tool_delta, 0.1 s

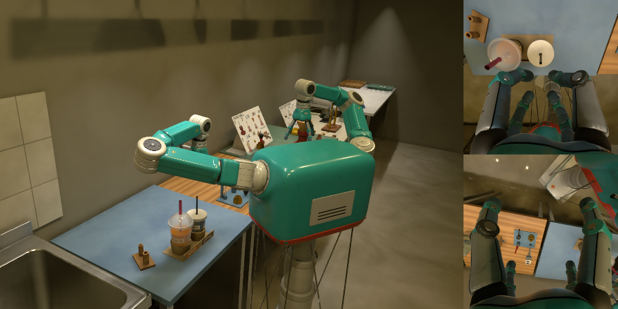R 324 505 1547, 0 100 0, -89 0 -45, 126, tips 0 -73 123, 72 0 123, 0 72 123, -72 0 123. L -114 627 1356, -4 100 1, -26 -2 96, 34, tips 0 24 123, 23 0 123, 0 -24 123, -23 0 123. Base. Camera 930, 2 37 93, 100 -4 0

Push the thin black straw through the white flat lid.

done
